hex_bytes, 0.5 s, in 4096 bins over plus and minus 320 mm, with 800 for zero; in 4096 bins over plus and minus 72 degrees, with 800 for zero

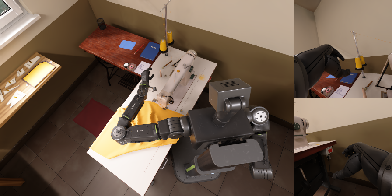R 480 1210 489, -57 53 63, 52 -36 77, 64, tips 13 1 105, 17 78 105, 3 77 106, -11 78 102, -23 79 90. L -79 920 692, 44 53 72, 25 70 -67, 20, tips 13 -17 104, 12 -62 105, 6 -36 63, -8 -34 55, -18 -33 50. Base. Camera 1945, -11 88 46, 99 12 0

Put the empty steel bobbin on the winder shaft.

80080080080080080034E8008008008008008008008008008008008008008008007E87889337587089C2C0A800800800800800800800800800800800800800800800800800800
